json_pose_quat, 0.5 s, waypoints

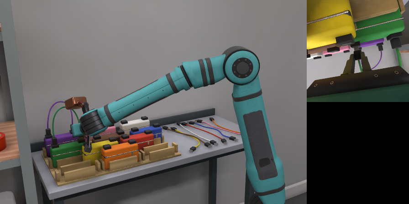R 732 373 137, 84 -29 -46, 32 95 0, 19. Base. Camera -441 1145 645, 67 -69 -27, -72 -69 -3
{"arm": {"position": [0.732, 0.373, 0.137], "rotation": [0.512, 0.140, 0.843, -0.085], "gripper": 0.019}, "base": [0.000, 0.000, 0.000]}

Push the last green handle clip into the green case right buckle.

{"arm": {"position": [0.732, 0.374, 0.117], "rotation": [0.511, 0.143, 0.843, -0.088], "gripper": 0.000}}
